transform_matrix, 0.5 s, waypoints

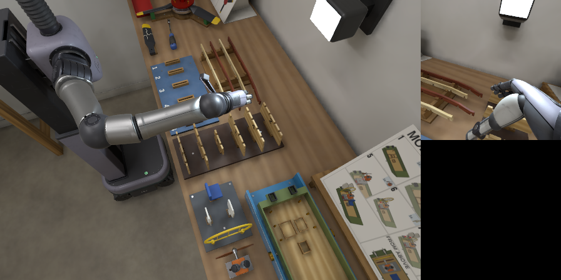R 553 -341 171, 9 60 -80, 99 -14 1, 81, tips 13 -10 103, 18 89 104, 3 90 105, -11 90 102. Base. Camera 333 -822 843, 12 46 -88, 95 -32 -4
matrix: 0.105 0.990 0.094 0.553 0.789 -0.140 0.598 -0.341 0.605 0.012 -0.796 0.171; gripper: 0.081; thumb: 0.013 -0.010 0.103; index: 0.018 0.089 0.104; middle: 0.003 0.090 0.105; ring: -0.011 0.090 0.102
base: 0.000 0.000 0.000

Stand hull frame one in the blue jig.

matrix: 0.200 0.976 0.081 0.559 0.879 -0.216 0.426 -0.381 0.433 -0.014 -0.901 0.158
